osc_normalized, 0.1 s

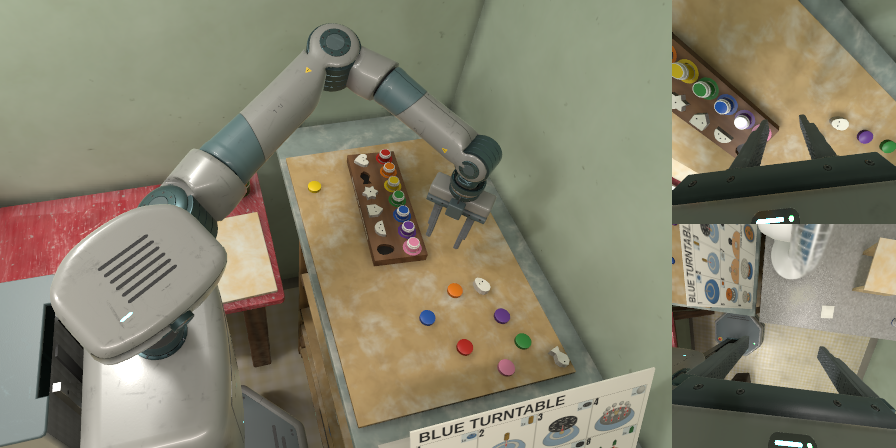R 344 -495 1340, 0 0 -100, 0 -100 0, 128. L 628 267 946, -1 1 -100, 75 -67 -1, 56. Base. Camera 167 -302 1888, 19 56 -81, 97 -24 6

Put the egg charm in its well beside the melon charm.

[0.000, -0.002, -0.001, 0.000, 0.000, 0.000, -1.00, 0.078, -0.126, 0.000, 0.000, 0.000, -0.023, 0.12, 0.000, 0.000, 0.000]
